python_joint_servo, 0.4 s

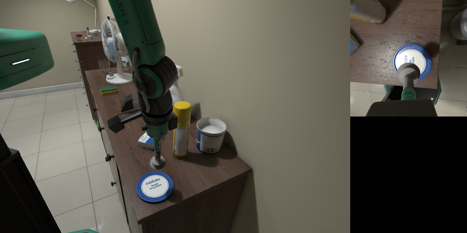R joints -28 35 42 87 36 19 -55, 367 224 110, -8 17 -98, 74 -64 -17, 40. Torso joints 902. Camera 525 -135 497, -25 82 -52, 95 30 2
arm.servo_j([-0.491, 0.610, 0.736, 1.515, 0.626, 0.330, -0.958])
arm.gripper.move(0.040)
torso.move(0.902)

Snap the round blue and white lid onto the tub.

arm.servo_j([-0.447, 0.762, 0.807, 1.341, 0.749, 0.335, -1.323])
